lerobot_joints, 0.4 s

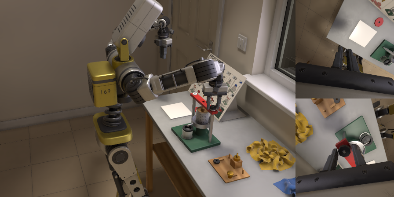R joints 122 34 -128 101 -66 69 158, 448 -171 236, 0 0 -100, -97 26 0, 38. L joints 95 73 -73 113 -80 109 61, 370 335 322, 0 0 -100, 33 -94 0, 12. Torso joints 464. Base. Camera -305 -1435 1074, 27 83 -48, 95 -31 -1
{"right_j1.pos": 122.1, "right_j2.pos": 34.5, "right_j3.pos": -128.1, "right_j4.pos": 101.3, "right_j5.pos": -66.2, "right_j6.pos": 68.5, "right_j7.pos": 158.2, "right_grip.pos": 34, "left_j1.pos": 94.6, "left_j2.pos": 72.8, "left_j3.pos": -72.8, "left_j4.pos": 112.7, "left_j5.pos": -79.9, "left_j6.pos": 109.4, "left_j7.pos": 61.2, "left_grip.pos": 11, "t1.pos": 464.3, "forward.pos": 0.0, "left.pos": 0.0, "turn_left.pos": 0.0}

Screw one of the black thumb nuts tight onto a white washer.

{"right_j1.pos": 119.9, "right_j2.pos": 35.8, "right_j3.pos": -125.0, "right_j4.pos": 101.3, "right_j5.pos": -68.4, "right_j6.pos": 70.6, "right_j7.pos": 136.4, "right_grip.pos": 34, "left_j1.pos": 94.6, "left_j2.pos": 72.8, "left_j3.pos": -72.8, "left_j4.pos": 112.7, "left_j5.pos": -79.9, "left_j6.pos": 109.4, "left_j7.pos": 61.2, "left_grip.pos": 11, "t1.pos": 464.3, "forward.pos": 0.0, "left.pos": 0.0, "turn_left.pos": 0.0}
